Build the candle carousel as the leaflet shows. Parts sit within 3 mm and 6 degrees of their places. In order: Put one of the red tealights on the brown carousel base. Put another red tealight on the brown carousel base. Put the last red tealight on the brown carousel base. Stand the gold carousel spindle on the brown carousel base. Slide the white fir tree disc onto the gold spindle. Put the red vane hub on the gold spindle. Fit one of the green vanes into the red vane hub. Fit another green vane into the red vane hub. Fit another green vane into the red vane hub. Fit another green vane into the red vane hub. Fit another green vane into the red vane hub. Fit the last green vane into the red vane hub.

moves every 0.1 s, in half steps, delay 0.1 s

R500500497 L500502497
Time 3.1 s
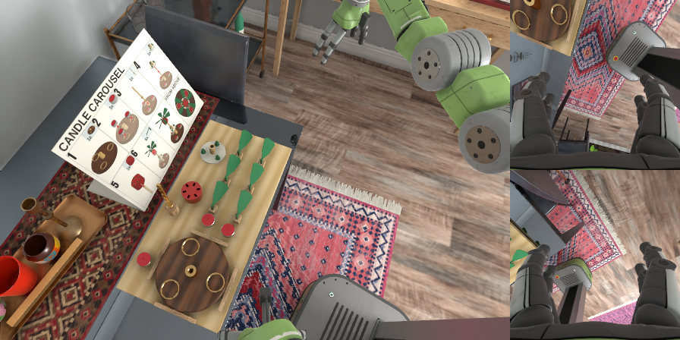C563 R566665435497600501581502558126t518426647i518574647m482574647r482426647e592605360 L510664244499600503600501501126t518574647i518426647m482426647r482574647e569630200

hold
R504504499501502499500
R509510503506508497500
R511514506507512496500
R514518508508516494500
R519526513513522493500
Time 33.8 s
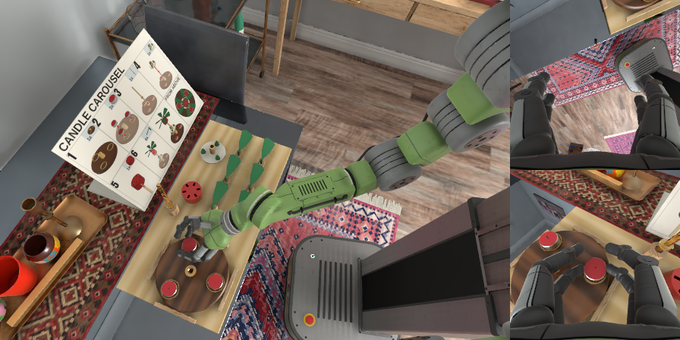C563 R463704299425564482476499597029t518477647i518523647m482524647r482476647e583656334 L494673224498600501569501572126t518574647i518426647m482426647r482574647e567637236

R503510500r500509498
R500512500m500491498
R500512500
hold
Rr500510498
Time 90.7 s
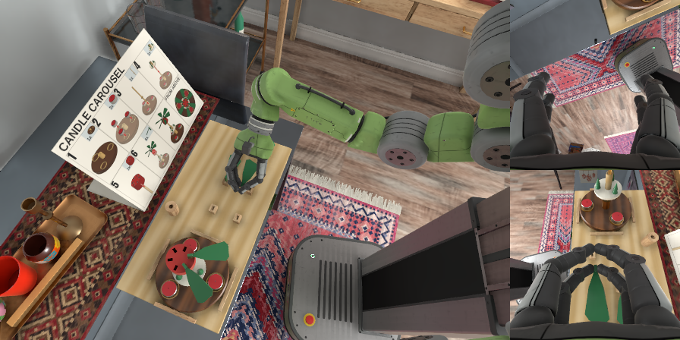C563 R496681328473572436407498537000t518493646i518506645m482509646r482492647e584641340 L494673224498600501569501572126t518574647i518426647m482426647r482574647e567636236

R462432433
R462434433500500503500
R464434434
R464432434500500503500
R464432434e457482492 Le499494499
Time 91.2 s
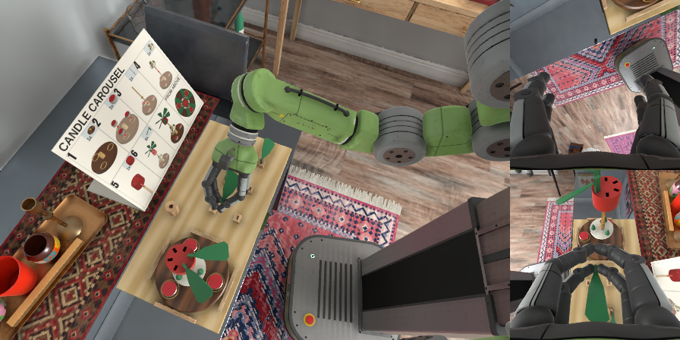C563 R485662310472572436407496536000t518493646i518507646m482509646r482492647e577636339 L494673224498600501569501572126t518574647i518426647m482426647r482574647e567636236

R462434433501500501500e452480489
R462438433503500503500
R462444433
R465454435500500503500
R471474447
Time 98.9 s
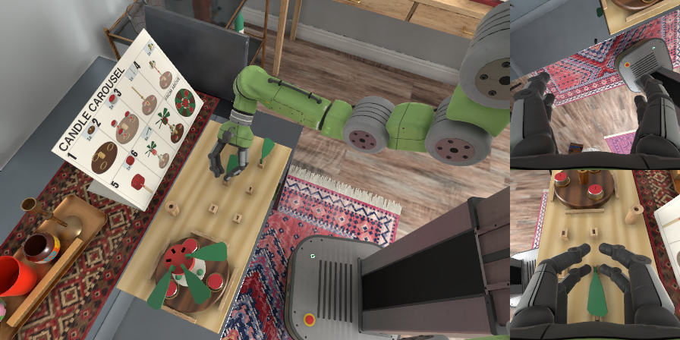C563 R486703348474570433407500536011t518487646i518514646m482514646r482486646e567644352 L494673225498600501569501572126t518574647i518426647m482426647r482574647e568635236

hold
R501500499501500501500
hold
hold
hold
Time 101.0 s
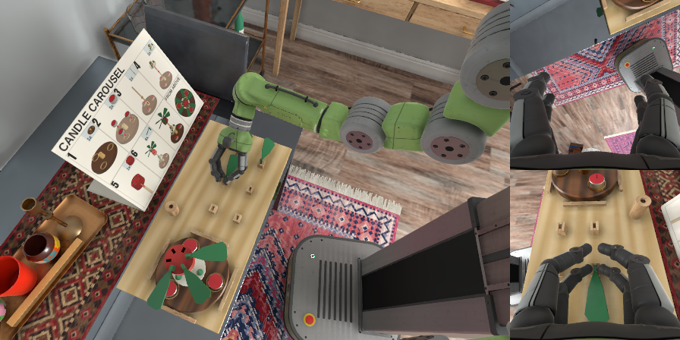C563 R485706348474571434407500536005t518490646i518511646m482511646r482490647e567645352 L494673225498600501569501572126t518574647i518426647m482426647r482574647e568635236

Rt500504500i500496500m500496500r500505500
Rt500504500i500496500m500501500r500500499
R500494500t500499500i500499500m500498499r500503499
R500480500t500506496i500489494m500487494r500514493
R500464497t500517490i500475485m500473485r500528484
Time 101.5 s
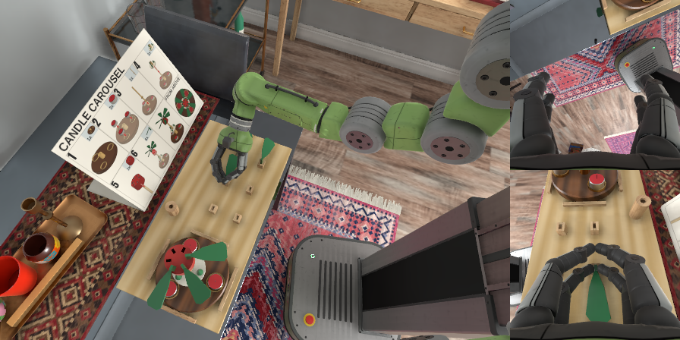C563 R485705348474571434407500536000t518493646i518507647m482510647r482492647e567645352 L494673225498600501569501572126t518574647i518426647m482426647r482574647e568635236

R500450492t500520489i500472482m500469482r500531481
R497438477t500512494i500482490m500478489r500521489
R490428456500500500500t500504498i500492496m500488495r500512495
R485424441503500500500t500498500i500500499m500496499r500504499
R484428431i500500499
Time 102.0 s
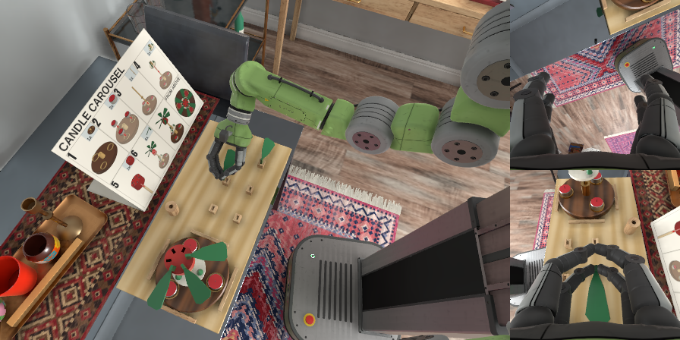C563 R483689341474571435407499537000t518494645i518506645m482509646r482493646e570640348 L494673225498600501569501572126t518574647i518426647m482426647r482574647e568635236

R482430424503500500500m500495498r500505498
R481432422i500499500
R482432424500500500500t500511494i500484492m500479489r500521489
R484434425500500500500t500522487i500470481m500465478r500534477
R482432424501500501500t500524485i500467477m500462474r500538473
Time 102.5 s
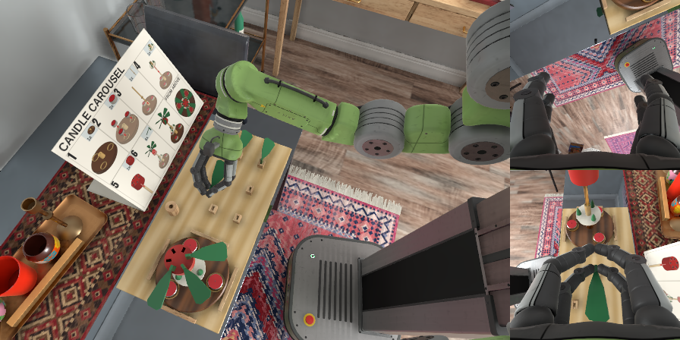C563 R478669321474573437407498537000t518494644i518505644m482509646r482493646e569635342 L494673224498600501569501572126t518574647i518426647m482426647r482574647e568635237

R482432424501500501500t500516490i500476485m500470482r500530481
R481434425503500500500t500509494i500485491m500479489r500522488
R481436422t500502498i500495497m500488495r500512494
R481438422501500501500t500497501i500503501m500496499r500505498
R482448424i500504501r500505498
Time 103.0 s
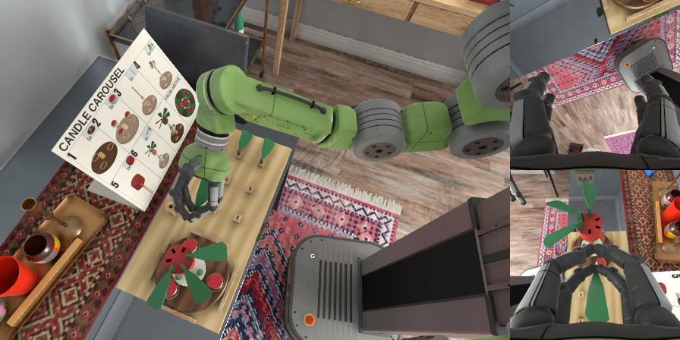C563 R472651300474575439407498537000t518493644i518505644m482509646r482493646e562628336 L494673224498600501569501572126t518574647i518426647m482426647r482574647e568635237

R485464432500500500500t500498500m500495498
R489486445t500505498i500494497m500488494r500513494
R493508462501502501500t500516492i500477487m500472484r500528484
R497528480t500525484i500465475m500460471r500540470
R500530492t500519488i500473482m500466478r500534477
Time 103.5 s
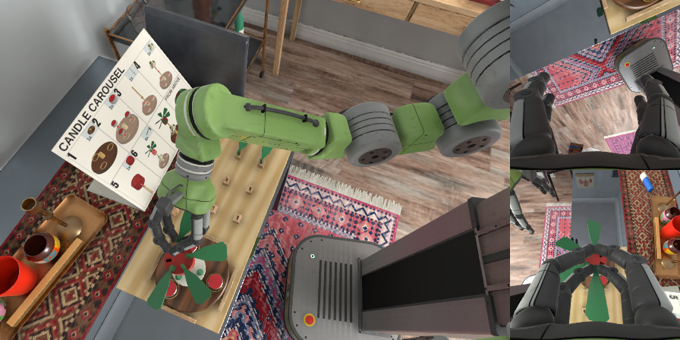C563 R468647284473576440407497538000t518494644i518505643m482508646r482494646e558626332 L494673224498600501569501572126t518574647i518426647m482426647r482574647e568635236

Rt500512493i500482490m500475486r500526485
Rt500504497i500492496m500484492r500517491
R503502503t500497501i500502501m500493498r500507497
Rt500496501i500505502m500496498r500505498
Rm500495498r500505498
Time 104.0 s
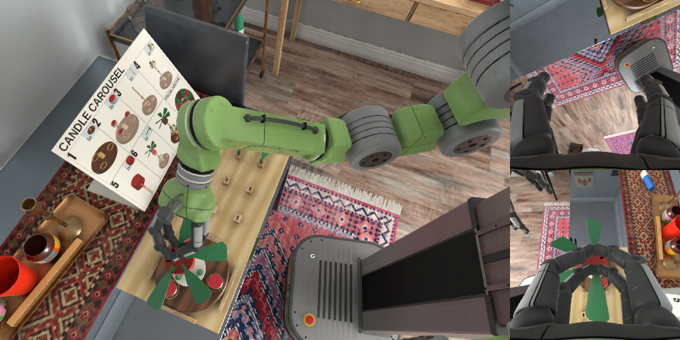C563 R468650284473575440408497538000t518492644i518506644m482509647r482493647e558627332 L494673224498600501569501572126t518574647i518426647m482426647r482574647e568635236

Rt500504499i500495498m500488495r500512495
Rt500517492i500477487m500472485r500528484
Rt500526484i500465474m500460471r500540470
Rt500522486i500470478m500462474r500538473
Rt500514491i500478486m500470482r500530481
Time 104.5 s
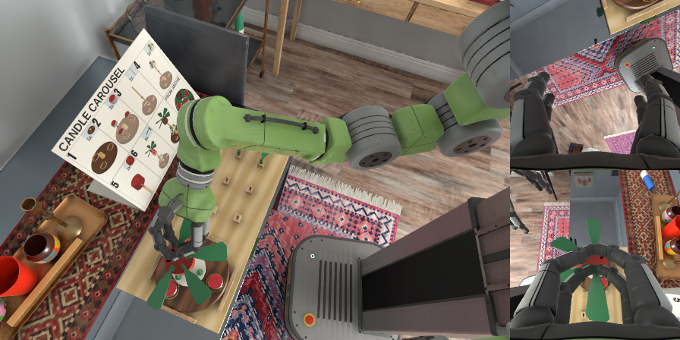C563 R468650284473575440408497538000t518495643i518505643m482508646r482494646e558627332 L494673224498600501569501572126t518574647i518426647m482426647r482574647e568635237

Rt500507495i500487493m500479489r500521488
Rt500500499i500497499m500488495r500512494
Rt500496501i500505502m500496498r500504498
Rt500496501r500505498
Rm500495498
Rt500510496i500486493m500480490r500521489
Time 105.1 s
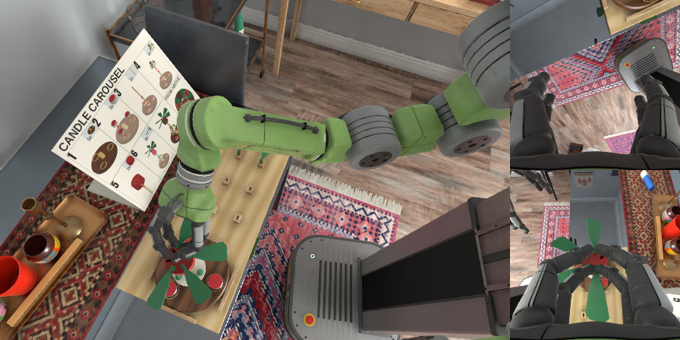C563 R468650284473575440408497538003t518490644i518509645m482510646r482492647e558627332 L494673224498600501569501572126t518574647i518426647m482426647r482574647e568635237

Rt500522488i500471481m500466478r500534477
R503508500503500497500t500525485i500467476m500460471r500540470
R504518499508498494500t500517491i500477485m500468480r500532479
R504524499508498494500t500509495i500485492m500476488r500524487
R503526500504500499500t500502499i500495498m500485494r500515493
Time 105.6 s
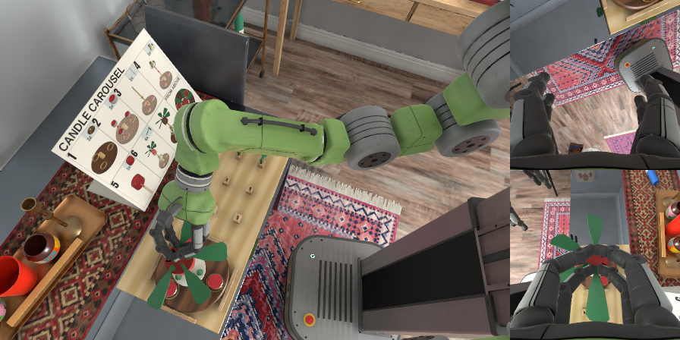C563 R469653284476579443407498537000t518494643i518505643m482509646r482494646e557626331 L494673224498600501569501572126t518574647i518426647m482426647r482574647e568635236

R503520503500512500500t500495501i500505502m500495498r500505498
R504510504496526501500t500495501i500505502m500495498r500504498
R506502503496534501500t500497501i500504502r500505498
R506500503496536501500t500507498i500491496m500484493r500516493
R506502500496538501500t500519491i500474485m500470482r500531481
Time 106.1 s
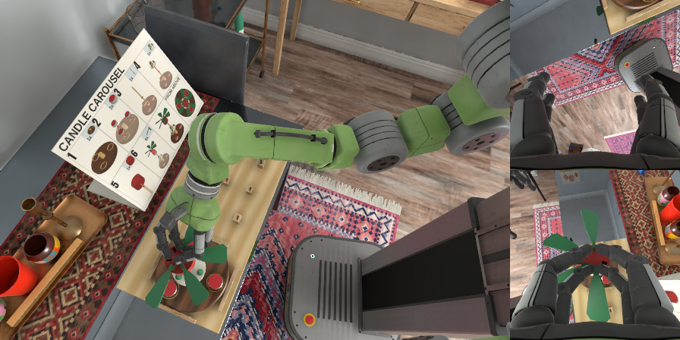C563 R469655285463577449418499557000t518491644i518507644m482509646r482493647e564630331 L494673224498600501569501572126t518574647i518426647m482426647r482574647e568635236

R506502500494538503500t500526484i500465474m500459470r500541469
R506502500496536504500t500520488i500472481m500464476r500536475
R506502500497536503500t500513493i500481489m500472484r500528483
R507502499497536500500t500506497i500490495m500480491r500519490
R506502497499536501500t500499500i500499500m500490496r500510496
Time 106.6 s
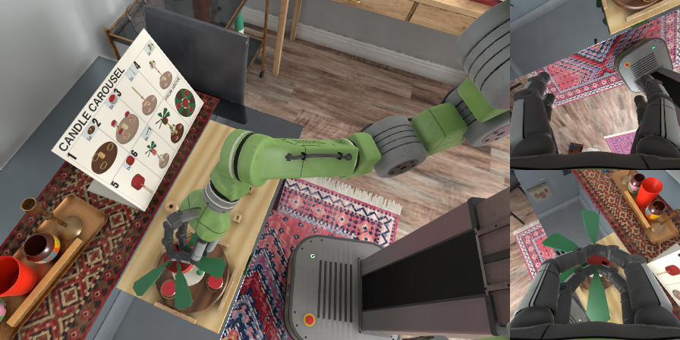C563 R469655285446575462443500582000t518494643i518505643m482509646r482494646e573633331 L494673224498600501569501572126t518574647i518426647m482426647r482574647e568635236

R504500496499536501500t500495501i500505502m500495498r500504498
R504500496500536500500t500496501i500505502
R504502496500536500500t500499500i500502501m500493497r500507497
R506502494500538500500t500513494i500483491m500477488r500524487
R506502494500538500500t500524486i500468478m500463475r500537474
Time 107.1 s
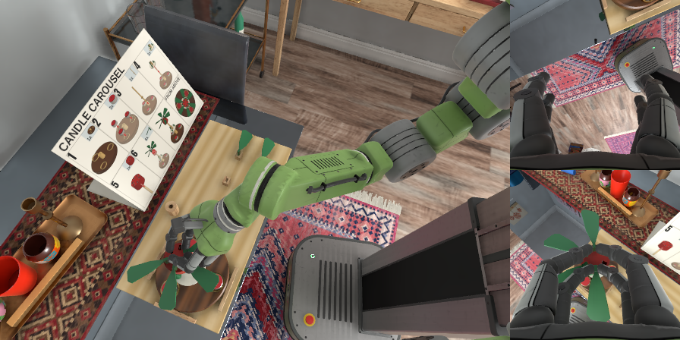C563 R470655284436575482474500596000t518493643i518505643m482509646r482493646e576633328 L494673224498600501569501572126t518574647i518426647m482426647r482574647e568635236

R504500496500536500500t500523486i500468476m500460471r500540470
R503500497500524500500t500515491i500477485m500468480r500532479
R503500500501510501500t500508495i500486492m500476487r500524486
Rt500502499i500495498m500485493r500515493
Rt500495502i500505502m500495498r500505498
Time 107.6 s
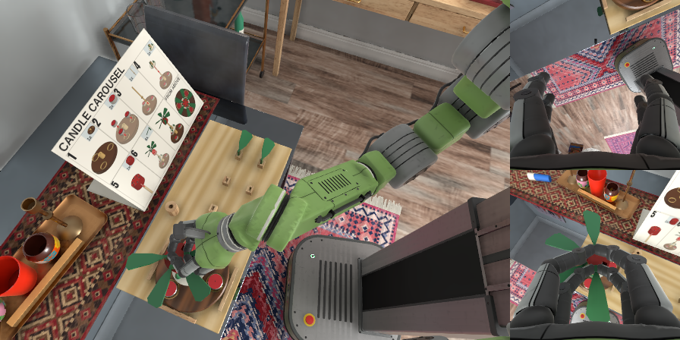C563 R470655283434575495492500600000t518494642i518505643m482509646r482494646e575632325 L494673224498600501569501572126t518574647i518426647m482426647r482574647e568635236

R501502501t500495502i500506502m500496498r500505498
Ri500504502m500495498r500505498
Rt500508496i500488494m500481491r500519490
Rt500521488i500471482m500467479r500533478
Rt500526484i500465474m500459470r500540469
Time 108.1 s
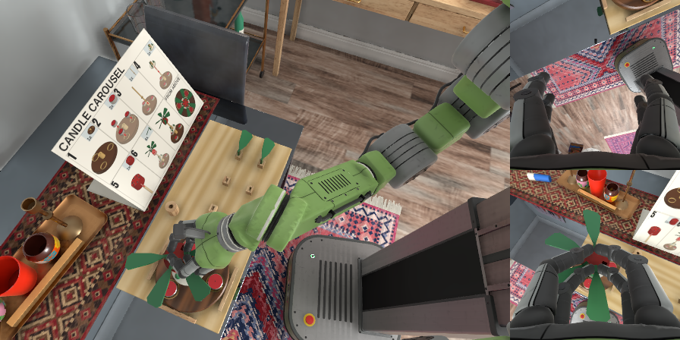C563 R470655283434575495491500600000t518494642i518504642m482509646r482494646e574632325 L494673224498600501569501572126t518574647i518426647m482426647r482574647e568635236

Rt500520488i500472480m500462474r500537473
Rt500516491i500476485m500467479r500533478
Rt500503497i500492495m500482490r500517490
Rt500490502i500510503m500500499r500498499
Rt500486504i500516505m500505501r500493501
Rm500506501r500492501
Rt500495502i500507503m500505501r500493501
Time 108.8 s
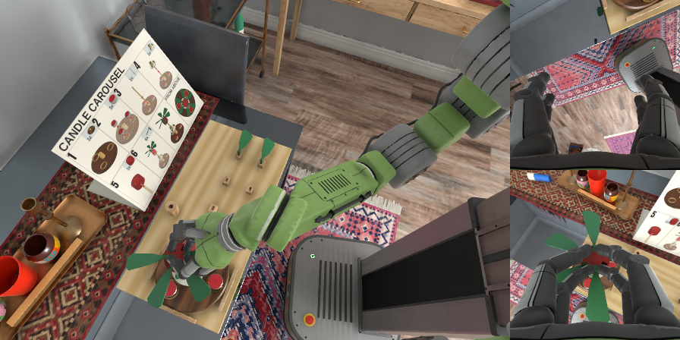C563 R470655283434575495491500600015t518483645i518515646m482511646r482489646e574632325 L494673224498600501569501572126t518574647i518426647m482426647r482574647e568635236

Rt500501500i500501500m500502500r500498500
Ri500498500
R503492500t500502500
R501476501t500502500i500498500
R500460506500498500500i500498499
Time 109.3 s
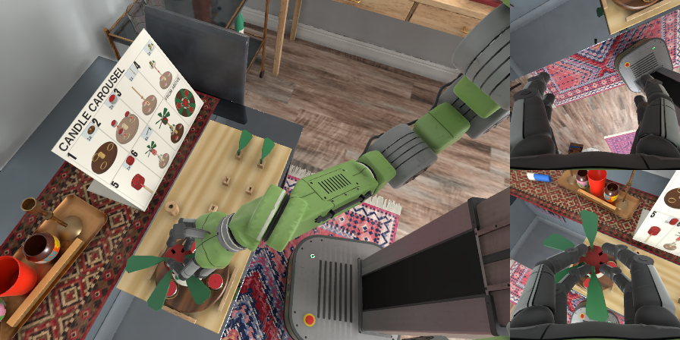C563 R470654283434575494491500600018t518483646i518517647m482514646r482486647e574631325 L494673224498600501569501572126t518574647i518426647m482426647r482574647e568635236

R496452510500496500500t500502500e486490497
R490464521500492500500i500498500e483500500 Le497496500
R482488533500490500500
R475514546499488501500
R472536560499482501500t500501501
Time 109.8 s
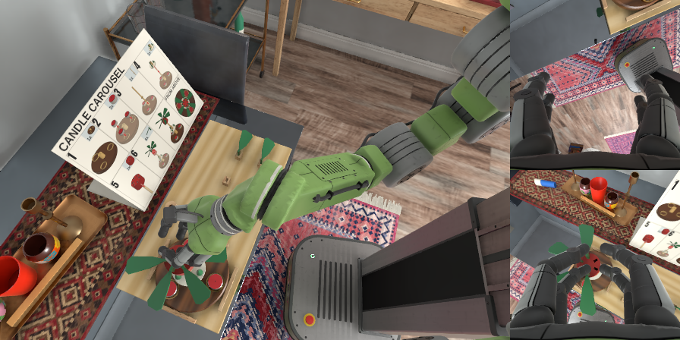C563 R466646288434575490485500599014t518485646i518515647m482514646r482486646e571631327 L494673224498600501569501572126t518574647i518426647m482426647r482574647e568635236

R475550574499476501500i500499500
R483554584500472503500
R494556586500472503500
R505556586500472503500
R517556586501472501500
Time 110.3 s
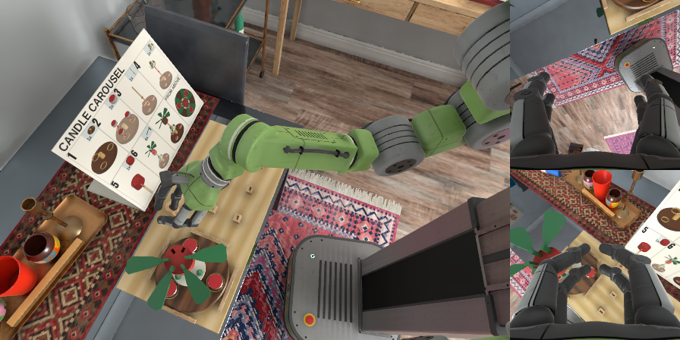C563 R462659309437574474462500593012t518486647i518514647m482514646r482486646e575637335 L494673224498600501569501572126t518574647i518426647m482426647r482574647e568635236

R525554586501472501500
R535552582499472501500
R546550579499472501500
R552548576501472501500
R557546573501472501500
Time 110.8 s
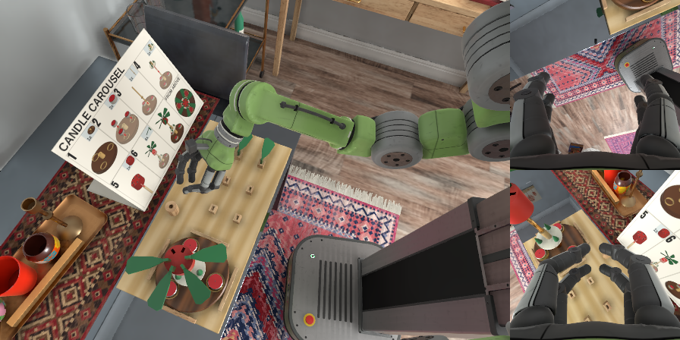C563 R471673331445572458439500579012t518486647i518514647m482514646r482486646e580641340 L494673224498600501569501572126t518574647i518426647m482426647r482574647e568635236

R564546569500472500500
R567544566500472500500
R570544563500472500500
R574542559500472500500
R578540557500472500500
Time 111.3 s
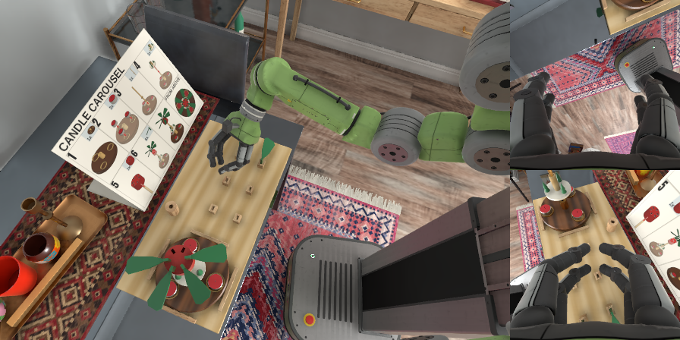C563 R489685349457571445421499561012t518486647i518514647m482514646r482486646e582642344 L494673224498600501569501572126t518574647i518426647m482426647r482574647e568635236

R581540554500472500500
R577544550500472497500
R567550543500476497500
R551554533501482499500
R531554519501488499500
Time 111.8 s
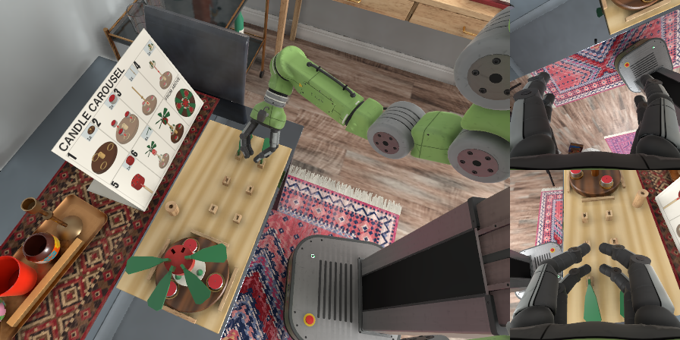C563 R509696362470570435409499541012t518486647i518514647m482514646r482486646e581643349 L494673225498600501569501572126t518574647i518426647m482426647r482574647e568635236

R516540507501492499500
hold
R501506499
R500502500
hold
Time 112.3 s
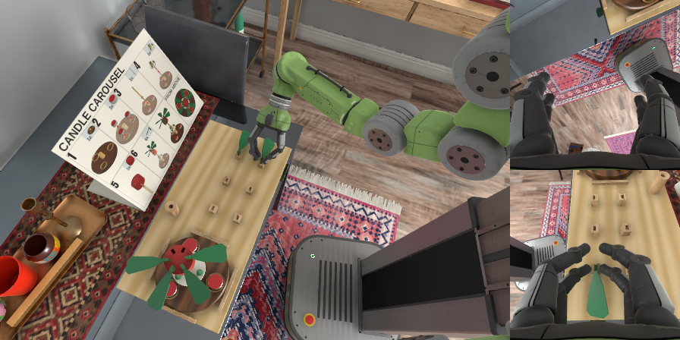C563 R512703363474571434407500536012t518486647i518514647m482514646r482486646e581645350 L494673225498600501569501572126t518574647i518426647m482426647r482574647e568635236

R500508500e497488503
R500522500
R499524499
hold
hold
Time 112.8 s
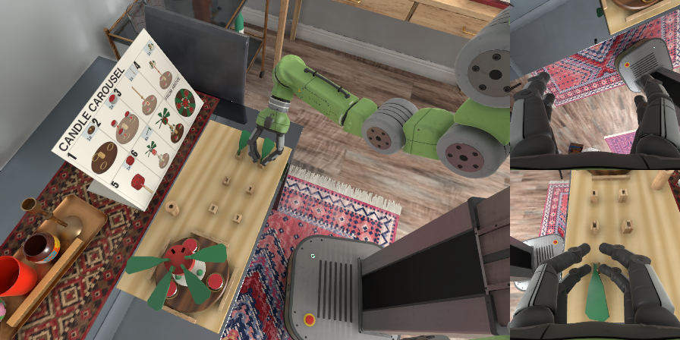C563 R511707363474571434407500536012t518486647i518514647m482514646r482486646e580644351 L494673225498600501569501572126t518574647i518426647m482426647r482574647e568635236

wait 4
R501502499
hold
hold
hold
Rt500506500i500494500m500496500r500505500
hold
Rt500506500i500494500m500496500r500505500
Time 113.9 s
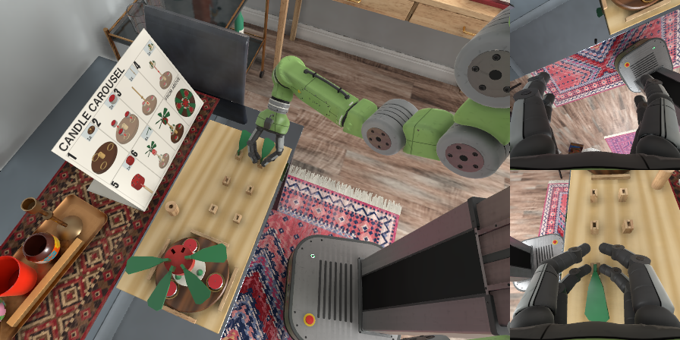C563 R512706363474571434407500536006t518489647i518511647m482512646r482488647e580644350 L494673225498600501569501572126t518574647i518426647m482426647r482574647e568635237

Rt500505500i500494500m500496500r500505500
R501494499m500496500r500505500
R501480499t500502499i500497499m500499500r500502499
R501462499t500504497i500494496m500495497r500505497
R500446497m500495497
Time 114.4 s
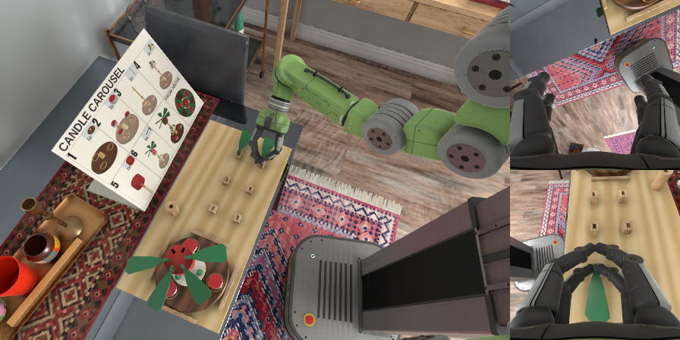C563 R512703363474571435407500537000t518494647i518507647m482510647r482492647e581643350 L494673225498600501569501572126t518574647i518426647m482426647r482574647e568635237

R493432493t500504498i500495497
R487422485i500495498
R476420473500500500500
R467424462
R456432451501500501500
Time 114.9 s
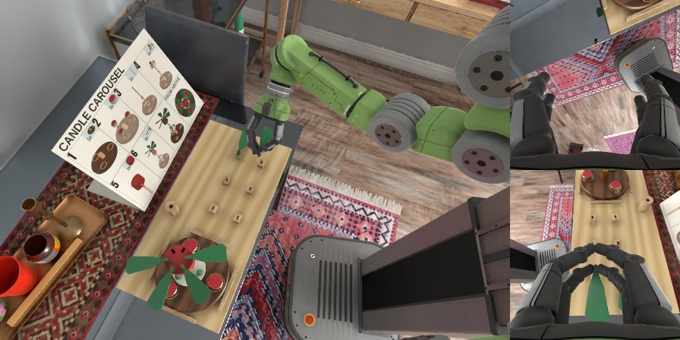C563 R507683359474572435407499537000t518494646i518507646m482509646r482492646e581635348 L494673225498600501569501572126t518574647i518426647m482426647r482574647e568635237

R447440443503500500500
R441448437t500503499i500495498
R438458431501500501500
R438462429501500501500
R443462424
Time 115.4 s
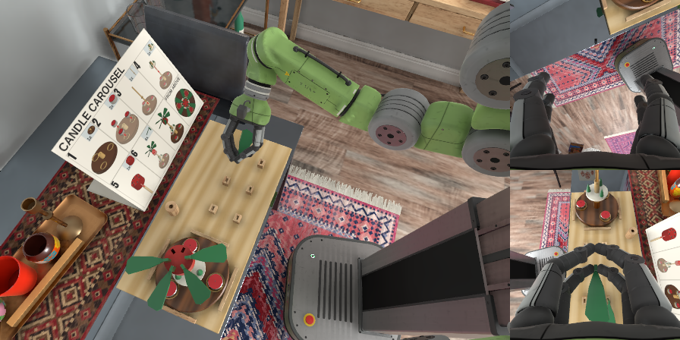C563 R492669342474573437407498537000t518494646i518507646m482509646r482492646e575631346 L494673225498600501569501572126t518574647i518426647m482426647r482574647e568635237

R447462420501500501500
R452462417
R459462413501502501500t500502498
R466462411503502500500i500496498
R471460410
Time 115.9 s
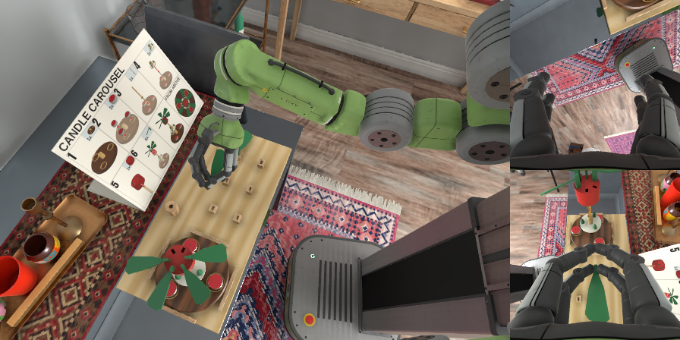C563 R478658320474575439407498537000t518494646i518507646m482509646r482492646e568627342 L494673224498600501569501572126t518574647i518426647m482426647r482574647e568635237

R475462408501500501500t500503499
R479464407501500501500
R479464407501500501500
R482472413501500501500
R486484425
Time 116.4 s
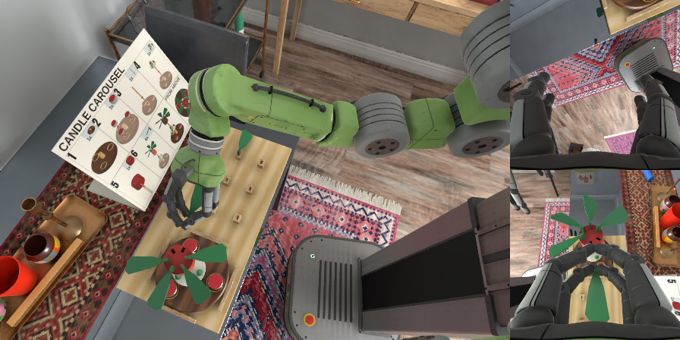C563 R471647294474576441407497537000t518494646i518507646m482509646r482492646e560623334 L494673224498600501569501572126t518574647i518426647m482426647r482574647e568635237

R491504446t500502499
R494520469501500501500
R500524486
R501514496
hold
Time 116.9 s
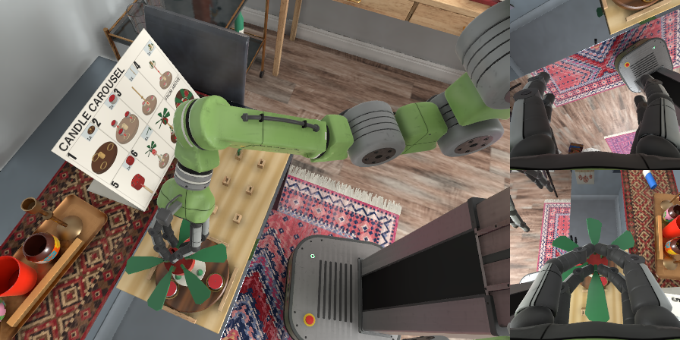C563 R468650284474577442407496537000t518494646i518506646m482509646r482492646e558623331 L494673224498600501569501572126t518574647i518426647m482426647r482574647e568635237

hold
hold
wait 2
R503500503
hold
hold
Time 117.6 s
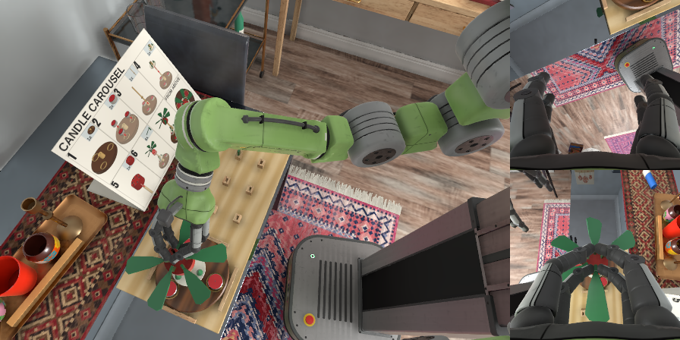C563 R468650284474577442407496537000t518494646i518506646m482509646r482492646e559624332 L494673224498600501569501572126t518574647i518426647m482426647r482574647e568635237

hold
R504512501
R504524501503500500500
R504528501
R501524501500504500500
R503516503497516500500
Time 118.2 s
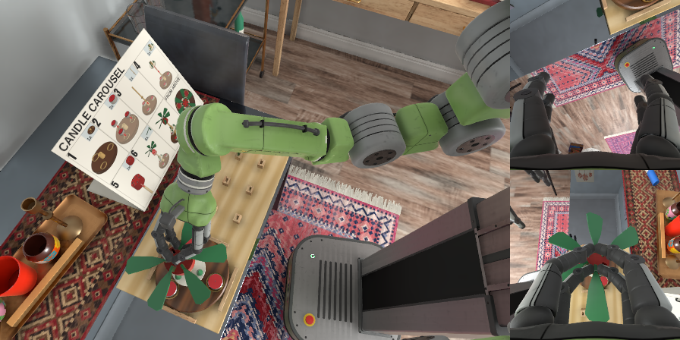C563 R469654284474578443407496537000t518494646i518506646m482509646r482492646e560625332 L494673224498600501569501572126t518574647i518426647m482426647r482574647e568635237

R503506503496528501500
R506502503496536501500
R507500501496538501500
R507502501496536501500
R504502501496536501500
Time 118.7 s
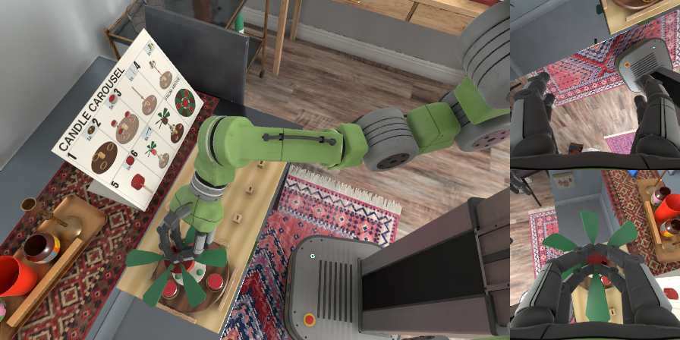C563 R469656284458575450421497562000t518494646i518506646m482509646r482492646e569629332 L494673224498600501569501572126t518574647i518426647m482426647r482574647e568635237

R506502500494536500500
R506502500496538501500
R507502499499538501500
R507500496499536501500
R506502494500536500500
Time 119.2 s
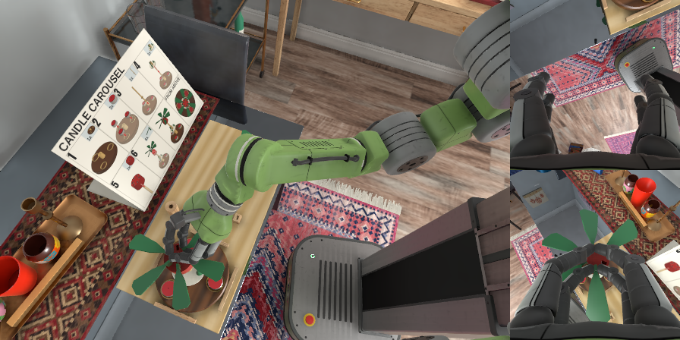C563 R470656285442574465447499585000t518494646i518506646m482509646r482492646e577630331 L494673224498600501569501572126t518574647i518426647m482426647r482574647e568635236

R504502496500536500500
R504502496500536500500
R504502496500536500500
R504500493500536500500
R504500493500534500500
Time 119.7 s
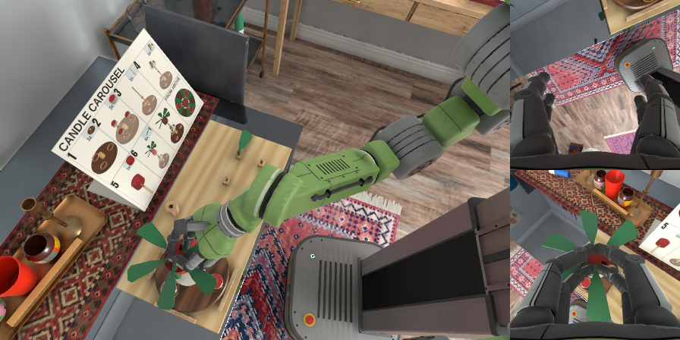C563 R470656284434574486479500598000t518494646i518506646m482509646r482492646e577630328 L494673224498600501569501572126t518574647i518426647m482426647r482574647e568635237

R503500497499522501500
hold
hold
hold
hold
